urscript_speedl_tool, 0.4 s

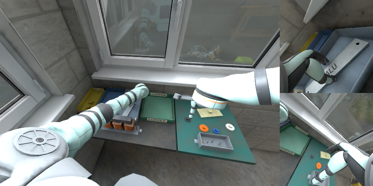R 211 379 297, 0 100 0, 49 0 87, 81, tips 13 -10 103, 18 89 104, 3 90 105. L -89 649 559, 0 100 0, 92 0 -39, 46, tips 13 -10 104, 18 -68 106, 4 -68 106. Base. Camera 681, -2 69 72, 100 3 0

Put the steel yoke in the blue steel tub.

speedl(in_tool([0.000, 0.000, 0.000, 0.00, 0.00, 0.00]), a=5) # right
rq_move(0) # right
set_thumb([0.000, 0.000, 0.000]) # right
set_index([0.000, 0.000, 0.000]) # right
set_middle([0.000, 0.000, 0.000]) # right
speedl(in_tool([-0.001, -0.002, -0.161, -0.01, 0.01, 0.59]), a=5) # left
rq_move(107) # left
set_thumb([0.000, 0.000, 0.000]) # left
set_index([0.000, 0.000, 0.000]) # left
set_middle([0.000, 0.000, 0.000]) # left
set_base([0.000, 0.000, 0.000])
